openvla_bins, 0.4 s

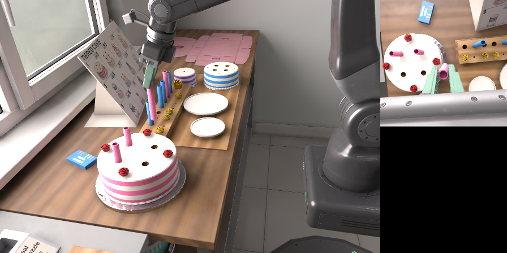R -110 -120 880, -28 77 58, 23 -53 82, 17. Base. Camera 612, -6 -84 -53

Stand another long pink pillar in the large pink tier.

122 159 57 128 128 128 26 128 128 128
